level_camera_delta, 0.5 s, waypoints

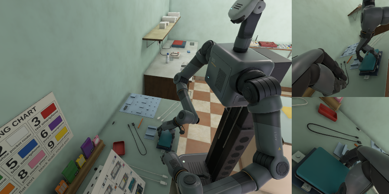R 116 834 670, 2 100 2, -95 1 31, 72, tips 17 1 124, 27 90 125, 6 90 124, -14 42 56. L 99 706 409, -10 90 43, 39 43 -82, 0, tips 16 -41 123, 24 -52 125, 6 -51 124, -13 -52 121. Base. Camera 1687, -2 60 80, 100 3 0

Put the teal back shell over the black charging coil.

R500504500500500500485t501520500i499490500m500490499r500500500 L500500500500500500501t500497500i500502499m500501500r500500500 B500500500
